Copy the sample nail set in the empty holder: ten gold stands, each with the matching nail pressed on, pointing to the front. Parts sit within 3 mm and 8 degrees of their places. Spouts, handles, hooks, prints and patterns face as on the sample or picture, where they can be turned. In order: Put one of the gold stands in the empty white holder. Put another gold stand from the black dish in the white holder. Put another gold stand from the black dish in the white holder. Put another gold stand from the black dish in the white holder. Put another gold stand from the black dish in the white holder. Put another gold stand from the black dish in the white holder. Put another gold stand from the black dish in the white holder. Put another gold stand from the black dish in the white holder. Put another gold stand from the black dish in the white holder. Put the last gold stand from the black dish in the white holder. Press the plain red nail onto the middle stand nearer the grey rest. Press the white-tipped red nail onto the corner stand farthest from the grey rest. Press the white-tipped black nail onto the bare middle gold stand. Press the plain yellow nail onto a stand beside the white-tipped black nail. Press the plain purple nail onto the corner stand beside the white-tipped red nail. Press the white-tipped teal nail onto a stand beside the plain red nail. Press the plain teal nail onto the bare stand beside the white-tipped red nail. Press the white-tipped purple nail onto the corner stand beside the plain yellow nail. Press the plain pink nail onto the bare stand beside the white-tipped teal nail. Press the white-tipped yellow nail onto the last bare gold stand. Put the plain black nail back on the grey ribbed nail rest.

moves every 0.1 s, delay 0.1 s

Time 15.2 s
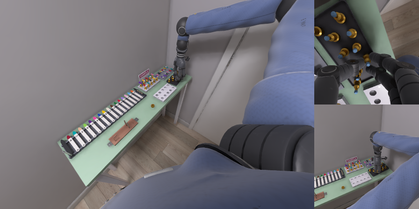C550 R548625435502600498541497409003t500486677i515514678m485509677e629507374

R486479472
R481485462e502494496
R479493457e500495498
R481500460
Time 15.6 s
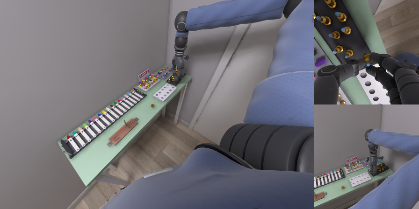C550 R540620419502600499542498409003t500486677i515514678m485509677e630504372

R484505467
R490509479
R494510489
R498506495
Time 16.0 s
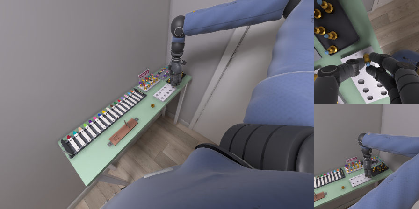C550 R536624412502600498542498409003t500486677i515514678m485509677e630505373

hold
hold
hold
R498501501498500499500
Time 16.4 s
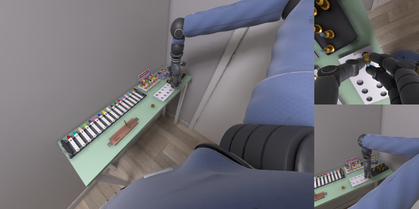C550 R536624411502600498542497409003t500486677i515514678m485509677e630505373

R497503502497500499500
R498505501
R499505500
R500504499
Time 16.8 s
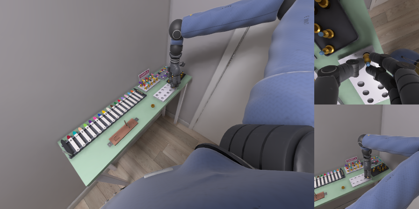C550 R536627412503600495541494409003t500486677i515514678m485509677e627506375

R500503498
hold
R499500499
hold
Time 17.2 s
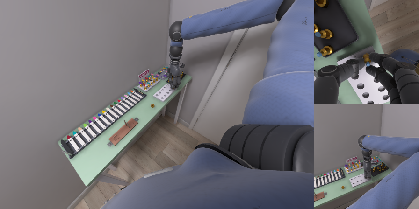C550 R536628412503600495542494409003t500486677i515514678m485509677e627507375

hold
R500499499t500502499i500496499
R500501499t500501500i500499500
Rt500499500i500501500m500501500
Rt500498500i500502500m500503500
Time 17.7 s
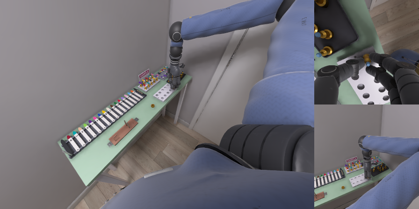C550 R536629412503600495542494409004t500485677i515515679m485509677e627507375

Rt500496500i500503500m500504500
Rt500496500i500504500m500505500
Rt500496500m500507501
Ri500502500m500506501
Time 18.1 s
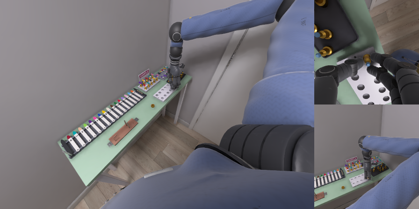C550 R536629412503600495542494409013t500481677i515519679m485514678e627507375

Ri500500499
Rm500503500
hold
hold
R499490498e499494498
